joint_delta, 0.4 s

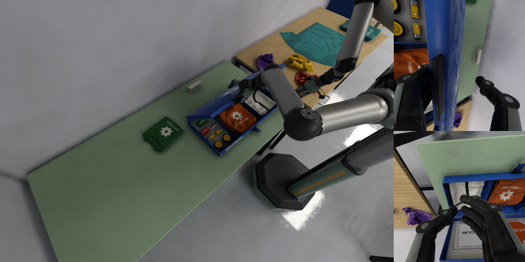R joints 112 -10 -126 130 -63 -25 134, 376 -12 242, 42 0 -91, -2 100 0, 5, tips 0 -12 145, 23 10 146, 0 10 146, -23 10 147. L joints 93 72 -102 116 -54 -27 -53, 588 367 315, 58 2 -82, 82 1 58, 63, tips 0 41 145, 23 -40 147, 0 -40 147, -23 -40 147. Torso joints 904. Base. Camera 194 1000 1053, 38 -35 -85, -64 -77 3

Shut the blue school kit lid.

R500500500500500500499501t500500499i500500500m500500500r500500500 L464534485540559457475501t500500500i500500500m500500500r500500500 B500500500
